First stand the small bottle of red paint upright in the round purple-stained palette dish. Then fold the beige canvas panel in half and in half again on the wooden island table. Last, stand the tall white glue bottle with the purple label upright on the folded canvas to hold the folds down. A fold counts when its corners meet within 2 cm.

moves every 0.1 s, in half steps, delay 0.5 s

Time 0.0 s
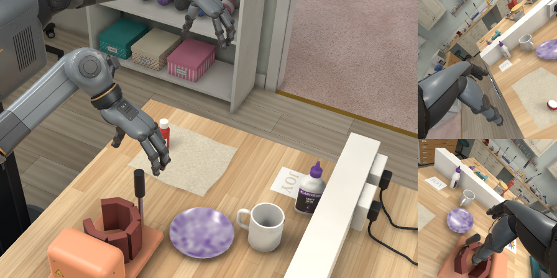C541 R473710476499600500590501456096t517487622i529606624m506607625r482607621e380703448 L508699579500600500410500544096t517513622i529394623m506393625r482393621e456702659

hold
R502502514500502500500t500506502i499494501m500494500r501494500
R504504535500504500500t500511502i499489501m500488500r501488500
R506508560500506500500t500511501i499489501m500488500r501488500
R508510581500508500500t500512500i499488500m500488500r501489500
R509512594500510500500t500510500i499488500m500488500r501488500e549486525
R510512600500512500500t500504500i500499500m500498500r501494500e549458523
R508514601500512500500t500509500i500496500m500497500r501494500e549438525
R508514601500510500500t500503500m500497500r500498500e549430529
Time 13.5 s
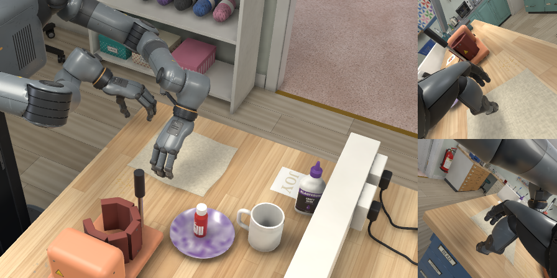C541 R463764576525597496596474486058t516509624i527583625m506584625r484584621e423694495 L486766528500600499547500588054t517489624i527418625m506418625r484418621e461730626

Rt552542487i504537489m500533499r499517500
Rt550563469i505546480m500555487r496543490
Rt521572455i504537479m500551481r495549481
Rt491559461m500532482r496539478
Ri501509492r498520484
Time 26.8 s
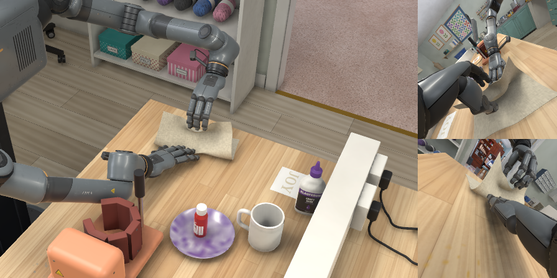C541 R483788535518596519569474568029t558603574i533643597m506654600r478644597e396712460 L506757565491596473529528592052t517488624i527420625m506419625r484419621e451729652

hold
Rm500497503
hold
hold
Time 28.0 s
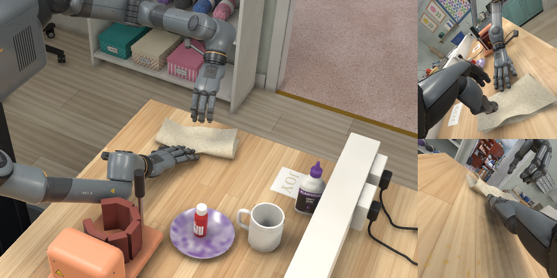C541 R483788535518596519568474568028t558603574i533643597m506653601r478644597e396712460 L508750565497599486521514597051t517487624i527420625m506419625r484419621e454724652

hold
R500502500498500501500 L520510491499504503500
L540522481497508508500
L559536471496512510500
L567548468494514511500
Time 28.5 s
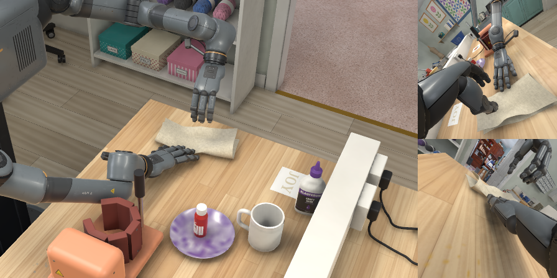C541 R483788535519596519568473568028t558603574i533643597m506653601r478644597e395712460 L508750565497599486521514597051t517487624i527420625m506419625r484419621e454724652

L548556475495510509500
L526560485
L511558495500502500500
L502554499502500499500
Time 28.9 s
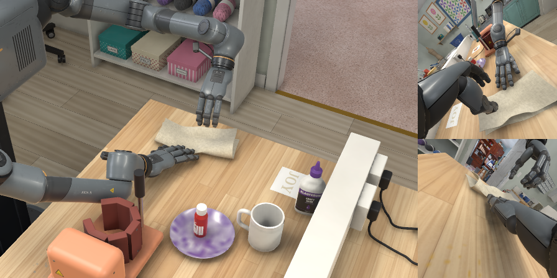C541 R483788535519596519568473568028t558603574i533643597m506653602r478644597e396712460 L515755561491598484525517595051t517487624i527420625m506419625r484419621e459724643

L500542500507500497500
R500498500 L499530498513500495500
R497482497 L498518496517500493500
R496464495 L498516496521500493500
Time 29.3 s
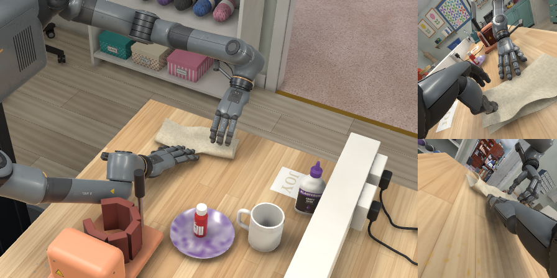C541 R483788535519596519568473568028t558603574i533643597m506653601r478644597e395712460 L522767557486597483529521593051t517487624i527420625m506419625r484419621e463726630

R494446500m500501499 L498516496521500493500t499500500
R486444513500498500500m500502497 L499516498516498496500
R471462540 L500512500508498499500
R462488564501498502500
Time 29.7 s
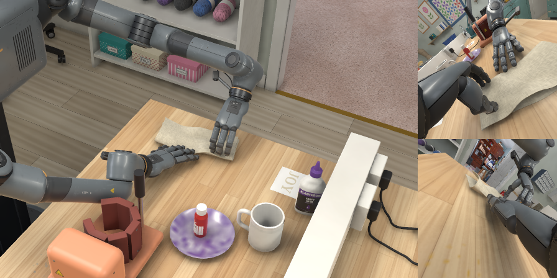C541 R482787534519596519568474568027t558603574i533642597m506651604r478644597e396710459 L522773557489599491530512595051t517487624i527419625m506419625r484419621e463727629

R469514561m500501499
R479534543
R489546520
R497548503 Lm500501500
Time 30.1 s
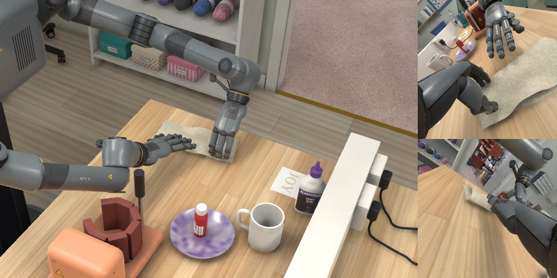C541 R478776538519596519568473568028t558603574i533642597m506652602r478644597e397698458 L522774557493600502530500596051t517487624i527419625m506419624r484419621e464726627

R502540499 Li500501499
R503530501
R503516501 Lm500501501
Lt499499500
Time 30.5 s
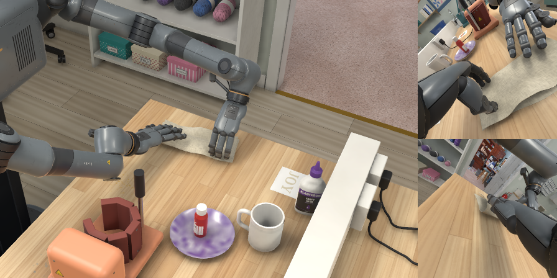C541 R473782548518597519568474569028t558603574i533642597m506653601r478644597e402697462 L522774557493600502530500596051t517487623i527419625m506419624r484419621e464726627

R502504499498500501500
R502504499m500499502 Li500499501
Rm500498502
L501508502t499501501i500498501m500499501r500499500
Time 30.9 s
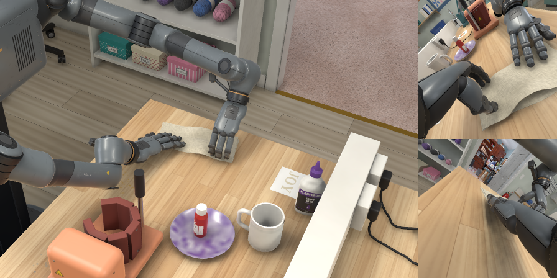C541 R473788548518596519568473569029t558603574i533643597m506654600r478644597e401704462 L522774557493600502530500596051t517487623i527420624m506419624r484419621e464726627

Rm500497503 L501492502t499501500
L497474503499500503500e504488514
L477466512491500504500t500501500m500499500
Rm500497504 L455470521481500506500
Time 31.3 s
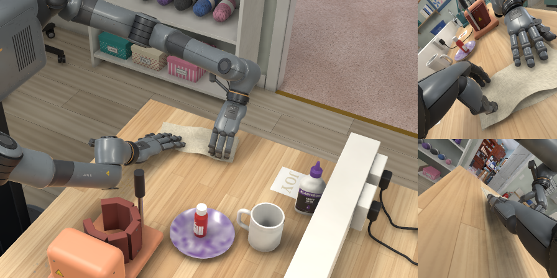C541 R473788548519596519568473569029t558603574i533643596m506654600r478644597e401704462 L522774557493600502530500596051t517487623i527419625m506419625r484419621e464726627

L440482527475500508500t501500500m500500499
Rm500496504 L440494527473500509500
Rm500496504 L459516517
Ri500499501 L483532505
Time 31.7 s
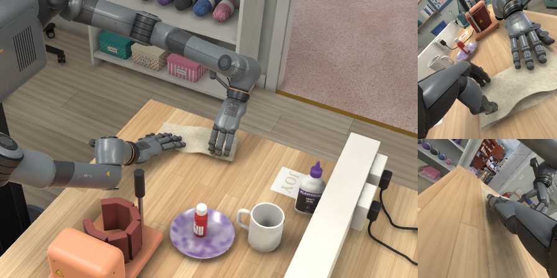C541 R473789548519596519567473569029t558603574i533643596m506654600r478644597e401704462 L520770558492600500530503595053t516488624i527418625m506418625r484418621e463725631

L497532497506500500500
Rm500496504 L498524496512500497500
Rm500496505 L498516496517500495500
L498516496521500493500
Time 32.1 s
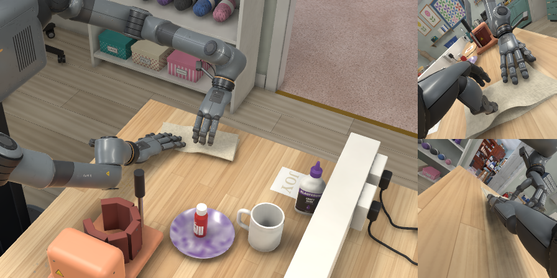C541 R473788548519596519568473569029t558603574i533643596m506653600r478644597e401704462 L508769562487598484529519594053t517488624i527418625m506418624r484418621e455730644

L498516496519502494500
L499516498514500496500t500501500
Rm500496505 L500512500506500500500
hold
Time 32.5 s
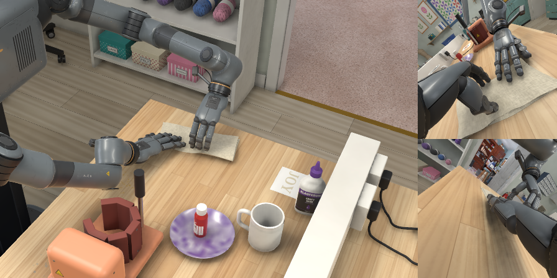C541 R473788548519596519568473569028t558603574i533643597m506653601r478644597e401704462 L508773562490599491529511595053t517488624i527418625m506418624r484418621e455730643

L501510502
hold
L501506502t500502500i500498499m500497500r500497500
L503490501501498502500t500503500
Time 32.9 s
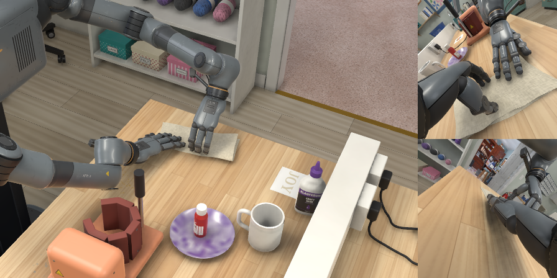C541 R473788548519596519568473569029t558603574i533643597m506653601r478644597e401704462 L508774561493600502530500595054t517488623i527418625m506418624r484418621e457729642

Rm500495504 L505470502501496502500i500498500m500496501
L509464501500484500500m500499500
L511472500499472498500t500500501
Rm500495505 L515480500501464497500t500499500m500501500
L517482499502462499500t500499500
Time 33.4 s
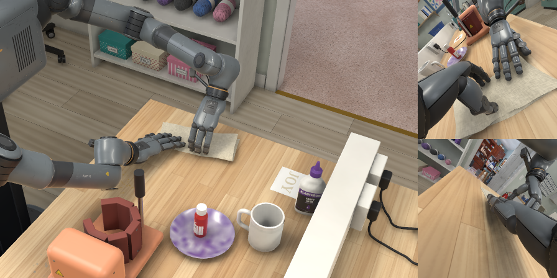C541 R473788548519596519567473569028t558603574i533642597m506653601r478644597e401704462 L508774561493600503529500596056t517490623i527417624m506417624r484416621e457729642

L517482499502462499500e493490520
Ri500501500 L517480499501462497500e493488520
L515480500501462497500
L515482500501462497500
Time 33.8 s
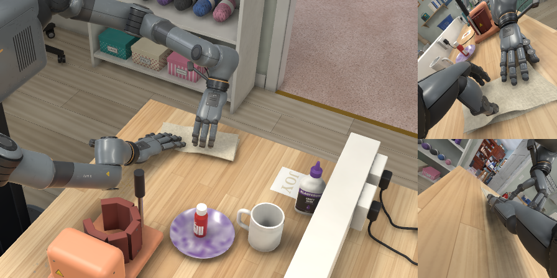C541 R473788548519596519567473569028t558603574i533642597m506653601r478644597e401704462 L510767562493600502511499599059t517491624i527416625m506416624r484416621e456727646

Rm500495506 L517482499501462497500
L517486499502462499500
L516492497502464499500
Rm500495506 L517498499501464497500
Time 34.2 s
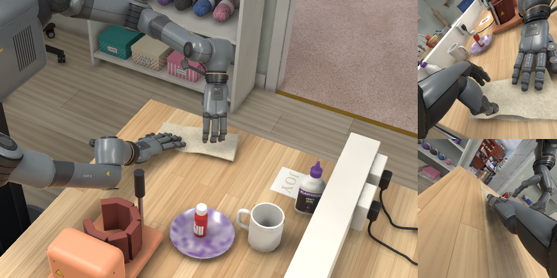C541 R473788548519596519567473569029t558603574i533643596m506653601r478644597e401704462 L514763561494600501483498598058t517490624i527416625m506416625r484416621e455725649

L517502499501462497500
L517506499500462500500
Rm500495506 L516510497502462499500
L517514499501462497500
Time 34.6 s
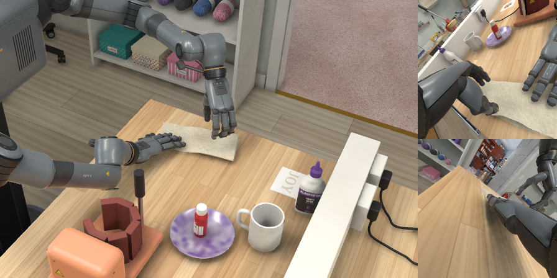C541 R473788548519596519568473569029t558603574i533643596m506653601r478644597e401704462 L517760561495600501456497590058t517490624i527416625m506416625r484416621e454725651

R500504500 L517514499501462497500
L517516499501462497500
L517514499501462497500
L516514497502464499500
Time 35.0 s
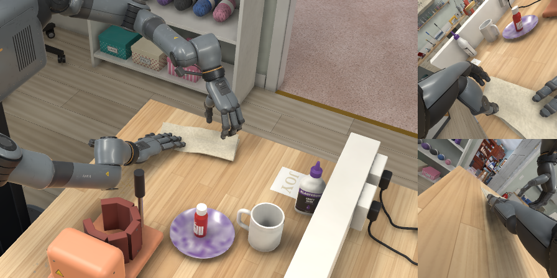C541 R473788548519596519568473569029t558603574i533643596m506653601r478644597e401704462 L521761561496600500432497573058t517490624i527416625m506416625r484416621e453727650

L514514498502464499500
L513518499501468497500
L509532501502480499500
L504546500502492499500
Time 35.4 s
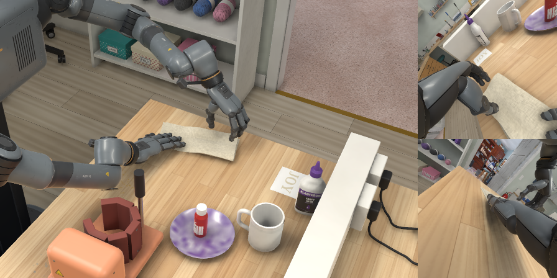C541 R473788548519596519567473569029t558603574i533643596m506653602r478644597e401704462 L525764561498600500414499551058t517490624i527416625m506416625r484416621e453731646

L502544499
Rm500494505 L502532499
L500516500
hold
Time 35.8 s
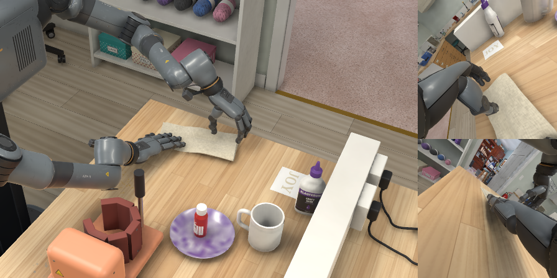C541 R473788548519596519567473569029t558603574i533643596m506653602r478644597e401704462 L527768561499600500405499530058t517490624i527416625m506416625r484416621e453735642

Ri500500499
Rm500495505
Ri500499500 Lt500498500i500502500m500502500r500502500
R500504500 L498506501t500495500i500504500m500505500r500505500
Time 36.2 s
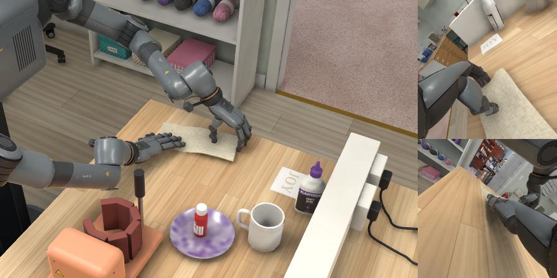C541 R473788548519596519567473569028t558603574i533643596m506652602r478644597e401704462 L528775561499600500405499530058t517491624i527416625m506416625r484416621e452737641

Ri500500501 L494504502i500504500
L493504503t500495500i500504500m500505500r500505500
L495504504t500495500i500505500m500505500r500505500
Rm500496506 L495504504t500496500i500505500m500505500r500505500
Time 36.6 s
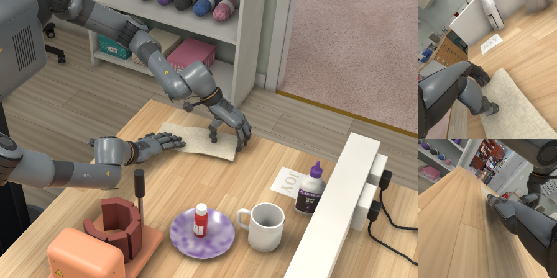C541 R473788548519596519568473569028t558603574i533643596m506653601r478644597e401704462 L528775561499600501405499530058t517491624i527416625m506416625r484416621e452737641

Ri500500499 L494504502t500496500i500505500m500505500r500504500
L493504503t500496500i499506500m500505500r500504500
Ri500499500 L493504503t500496500i499506500m500505500r500504500
Rm500496504 L495504504t500496500i499506500m500505500r500504500
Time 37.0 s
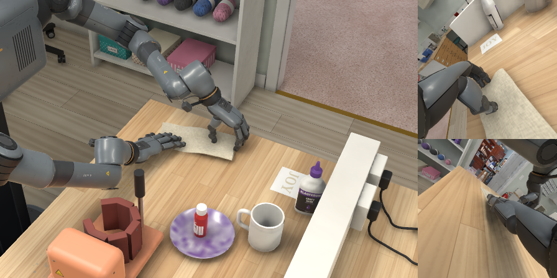C541 R473788548519596519568473569028t558603574i533643596m506652601r478644597e401704462 L527775561499600501405499530049t517486624i527420625m506422625r485422621e451737642

Ri500500501m500497503 L495506504t500496500i499507500m500505500r500504500
Rm500496503 L493506503t500496500i499507500m500505500r500504500
Rm500495504 L493506503t500496500i499507499m500505500r500504500
Rm500495505 L493506505t500496500i499508499m500505500r500504500
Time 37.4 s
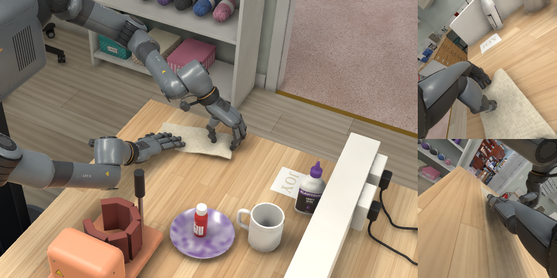C541 R473788548519596519568473569028t558603574i533643596m506653602r478644597e401704462 L525774561499600501404499530038t516482623i526426625m506428625r485427621e451737642

Ri500500499 L493506505t500496500i499507499m500505500r500504500
L493506503t500496500m500506500r500504500
Ri500499500 L493506503t500496500i500505500m500506500r500504500
L493504503t500497500i500505500m500506499r500504500
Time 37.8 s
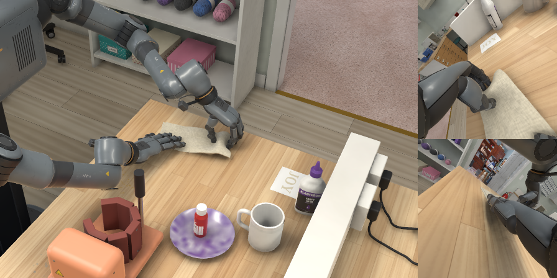C541 R473788548519596519568473569029t558603574i533643596m506653601r478644597e401704462 L524774562500600500405500530028t516477623i525433625m506433625r486432621e450737643

Ri500500501 L493504505t500497500i500505500m500506499r500504500
L493504505t500497501i499506500m500506500r500504500
L493506503t500496501i499506500r500504500
Rm500495506 L494506502t500495500i499507499m500507499r500504500
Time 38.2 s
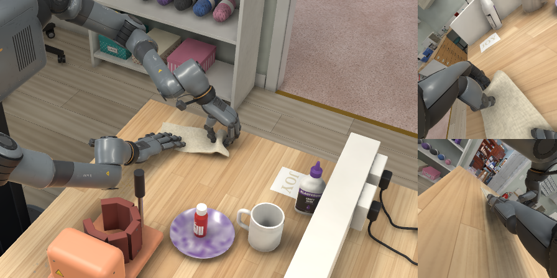C541 R473788548519596519568473569028t558603574i533643596m506653601r478644597e401704462 L523775562500600501405499530016t516472623i525439625m506439625r486437621e449738644

Ri500500499 L494506502t500492500i499508499m500503499r500504500
Ri500501499 Lt501493498i500505498m500504498r501506500
Ri500499500 Lt502482495i499509497m500508497r501509500
Ri500499501 Lt503472490i499515494m500512495
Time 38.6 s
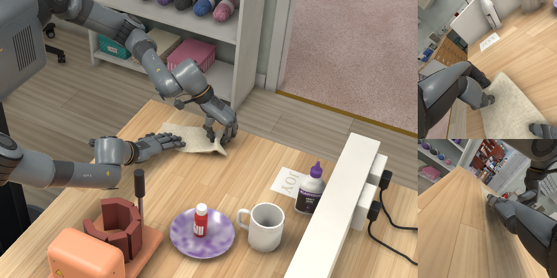C541 R473788548519596519568473569029t558603574i533643596m506653601r478644597e401704462 L521774563500600500405500530010t516470624i524444626m506443626r486441621e449738645

Ri500499501 Lt504468487i499517493m500513494
hold
L494492502i499517492
L487472505500500500500e504486514
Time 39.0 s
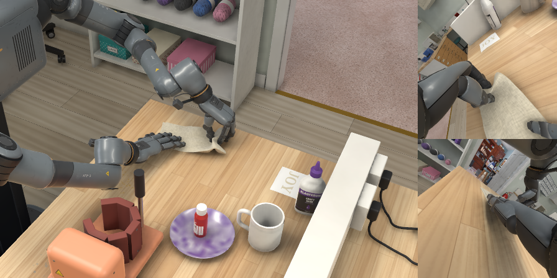C541 R473788548519596519568473569029t558603574i533644596m506653602r478644597e401704462 L521774563500600500405500530006t516468624i524448625m506443626r487448621e448738645

L476454510499500498500
L462446514498500496500m500509496
Rm500495505 L451452516498500494500
L443464520497500493500
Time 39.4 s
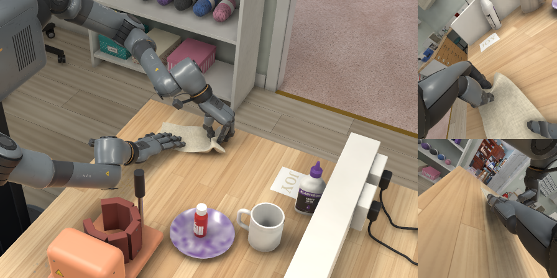C541 R473788548519596519568473569028t558603574i533643596m506653602r478644597e401704462 L520773563500600501405499530000t516465624i524449625m506448625r487452621e448737646

L438476522497500493500
L433486522497500493500
L433498522499500492500
L433512522500500494500
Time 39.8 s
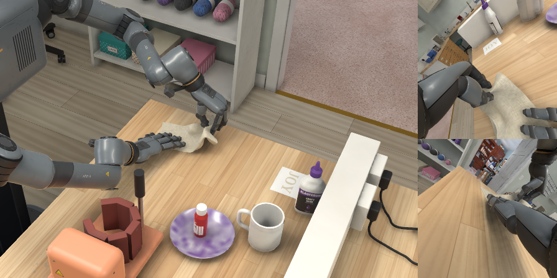C541 R473788548519596519567473569028t558603574i533643596m506653602r478644597e401704462 L513763565503600499405503530000t516464623i524448625m506448625r487452621e446735652

Rm500496505 L442528518498500494500
L456540514498500494500e458502529
Rr500499501 L472542510
L484536504
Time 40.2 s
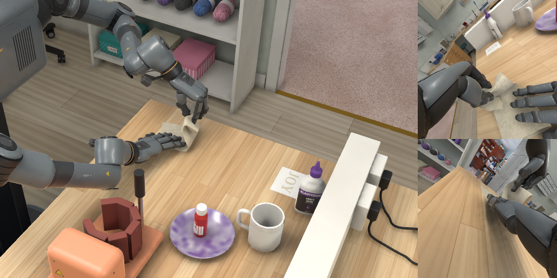C541 R473788548519596519567473569028t558603574i533643596m506653601r478644597e401704462 L499760570509600497405510530000t516464623i524448625m506448625r487452621e437735661

L494524502
Rr500498502
L498504501500500500500
hold
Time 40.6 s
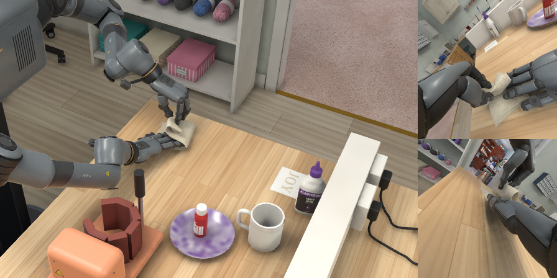C541 R473788548519596519567473569028t558603574i533643596m506653602r478645596e401704462 L489767573514599496406514530000t516464623i524448625m506448625r487452621e428736667

Ri500501499m500495504
hold
Rr500498502 L503508497501496502500
L507514491501490502500
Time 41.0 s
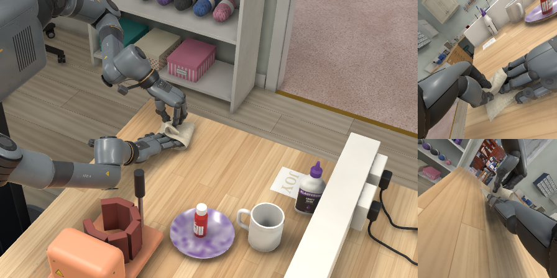C541 R473788548520596519567473569028t558603574i533642597m506653602r478645596e401704462 L488770573514599496406514529000t516464623i524447625m506448625r487452621e427737667

Ri500501498m500496504r500498503 L506520489501488502500
L505524491500492500500
R502496499 L502522495
R502488499i500503497 L498516496501500502500
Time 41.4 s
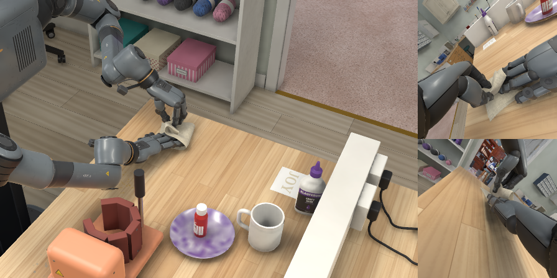C541 R473788548520596519567473569028t558603574i533642597m506652601r478645596e401704462 L488770573514599496405514528000t516464623i524447625m506448625r487452621e427737667

R504482500i500503496m500497504
R504482500i501505494
R496482491m500500501
R481486475i501507492m500502498
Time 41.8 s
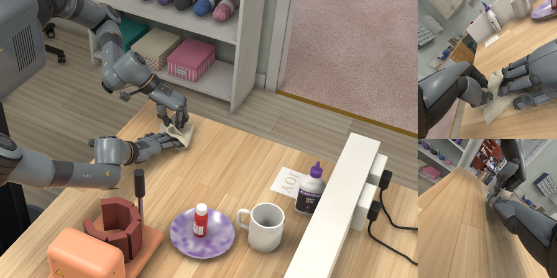C541 R473788548519596519567473569027t558603574i533641598m506651602r478644597e401704462 L489772572515599496404515522000t515463623i524447625m506448625r487452621e427740664

R469490463502500499500i501507492m500504497r500501499
R464492456i501505494m500504496r500501498
R493484462i500500501r500501498
R537470474i500497504m500501498
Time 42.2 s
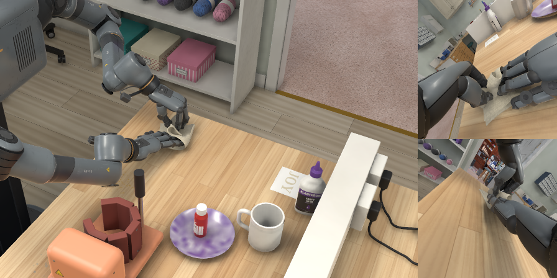C541 R472786547518597518567475569024t558603574i533639600m506648607r478643599e402699462 L489773572514599496404515522000t515463623i524447625m506448625r487452621e428741663

R568462487r500501499e515500511
R584460497e528500521
R571478518e539506531
R548502543 L500506500
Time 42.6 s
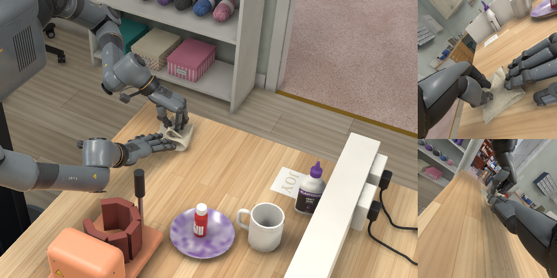C541 R467783538518597519567474569030t558603574i534646592m506652603r478643598e393699455 L489773571514599497404515523000t515463623i524447625m506448625r487452621e428741663

R518522542
R493534525
R483540507
R489536500
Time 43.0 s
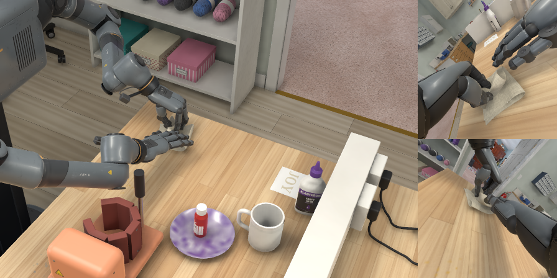C541 R482776538518597519567474569028t558603574i533643596m506653601r478644597e398700459 L489773571514599497404515523000t515463623i524447625m506448625r487452621e427741663

R496532500
R497530503t499500500
R496522502
R498510501 L500506500
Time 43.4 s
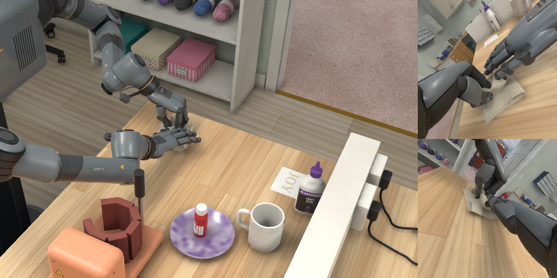C541 R483782544518597519567474569028t558603574i533643596m506653601r478644597e402704463 L489773571514599497404515523000t515463623i524447625m506448625r487452621e427741663

Ri500499501
Ri500499502
hold
R500490500i500498502
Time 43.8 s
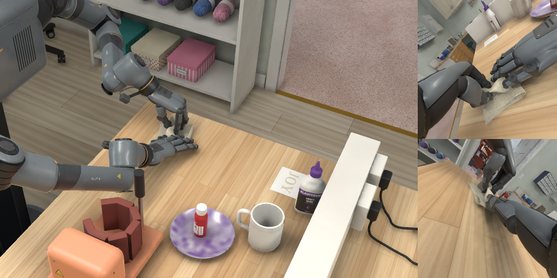C541 R482788544518596519567474569028t557603574i533644595m506653601r478644597e401709464 L489773571514599497404515523000t515463623i524447625m506448625r487452621e428741663

R500474500
R507466495 L508496499
R516468491i500501499 L518482497
R522476486 L530482494
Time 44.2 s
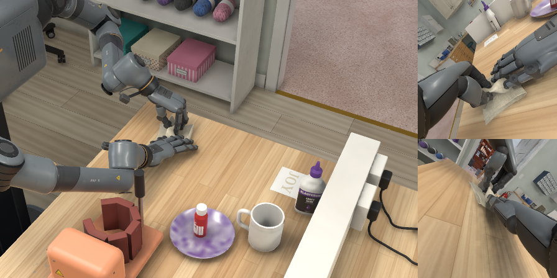C541 R482788544518596519567473569029t557603574i533644595m506653601r478644597e401709464 L489773571514599497404515523000t515463623i524447625m506448625r487452621e428741663

R523486484 L539494490
R515508489 L531510491
R504530498 L517520495
R496538502 L506518500
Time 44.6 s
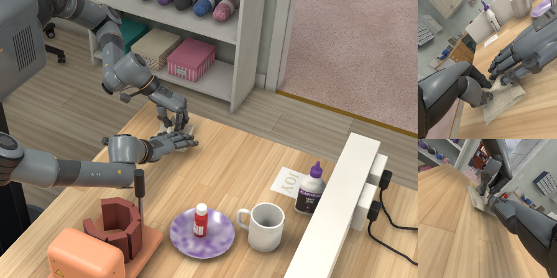C541 R483782544518597519567474569028t557603574i533642597m506653601r478644597e402704463 L491772571514599497404514522000t515463623i524447625m506448625r487452621e429740663

R494536502
R497524499
R500512500 L502508499
Rm500498503
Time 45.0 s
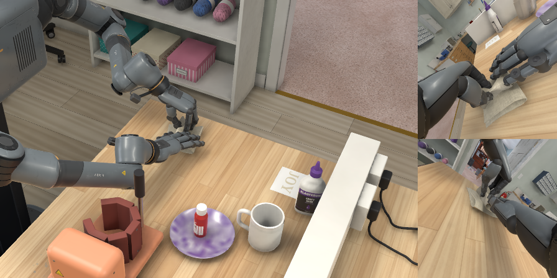C541 R486783541518597519567474569028t557603574i533643596m506653601r478644597e402707464 L497773570514599497404514523000t515463623i524447625m506448625r487452621e432741660

Ri500498502
Rm500497504
R496492495
R492472490i500498503m500497504
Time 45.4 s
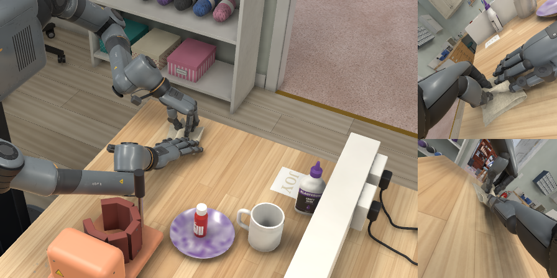C541 R486788542519596519567473569030t557603574i533644595m506655599r478644597e401712464 L497773570514599497404515522000t515463623i524448625m506448625r487452621e432741660

R475466476i500498502m500497503 L500506500
R451474462i500499500m500499501
R431488466i500500499m500501499
R416496485m500502498
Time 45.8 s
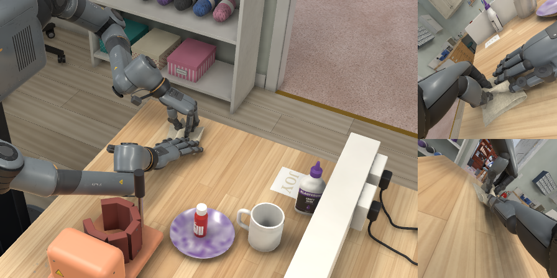C541 R485787542519596519567473569029t557603574i533643596m506654601r478644597e400711464 L497773570514599497404515523000t515463623i524448625m506448625r487452621e432741660

R410500512
R413502535i500501500
R436506549e530446515
R469508554 Le503496503
